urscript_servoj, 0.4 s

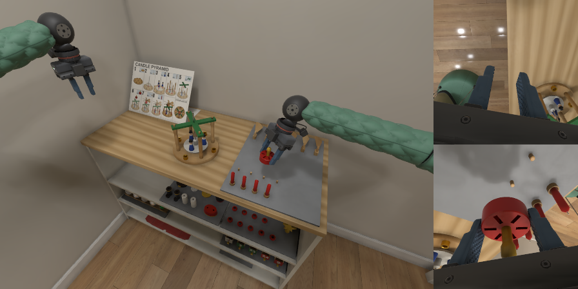R joints 76 40 -83 104 96 -80 -60, 725 -69 119, -19 29 -94, -85 -53 1, 59. L joints 87 76 -75 96 91 -102 -98, 716 630 320, 0 0 -100, 88 -47 0, 31. Torso joints 677. Base. Head 11 40. Camera 147 20 646, 75 15 -65, 19 -98 0
servoj([1.3298, 0.6979, -1.4565, 1.8140, 1.6806, -1.3922, -1.0493]) # right
rq_move(119) # right
servoj([1.5217, 1.3316, -1.3056, 1.6831, 1.5803, -1.7807, -1.7077]) # left
rq_move(182) # left
set_torso([0.677])
set_base([0.000, 0.000, 0.0000])
set_head([0.1959, 0.6955])

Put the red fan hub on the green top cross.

servoj([1.3980, 0.4951, -1.4433, 1.6682, 1.7051, -1.4282, -0.9910]) # right
rq_move(142) # right
servoj([1.5214, 1.3323, -1.3056, 1.6852, 1.5803, -1.7798, -1.7060]) # left
